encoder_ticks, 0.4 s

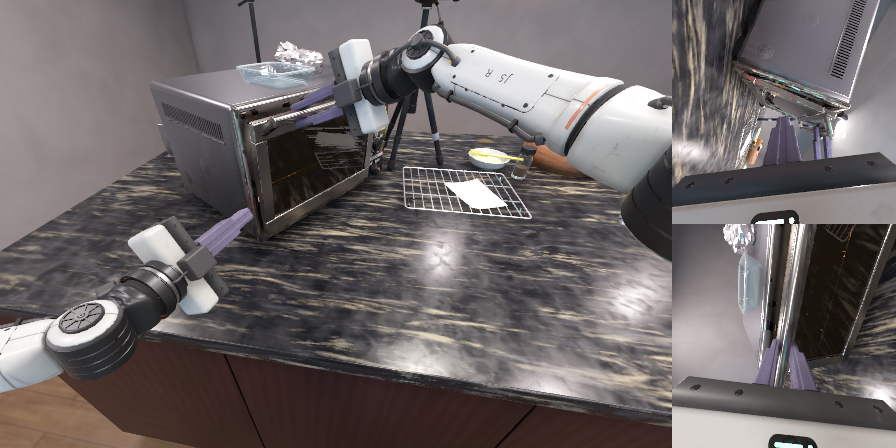R joints 103 -2 -94 37 -44 39 53, 703 170 316, 42 81 -41, -22 -35 -91, 19. L joints 35 74 -57 137 156 50 -149, 536 242 185, 98 -17 -7, 14 45 88, 0. Torso joints 399. Camera 156 14 473, 79 13 -59, 16 -99 0
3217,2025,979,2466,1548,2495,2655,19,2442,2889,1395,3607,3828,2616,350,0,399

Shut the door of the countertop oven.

3204,1976,1003,2384,1558,2506,2616,9,2442,2889,1394,3608,3828,2617,349,0,399
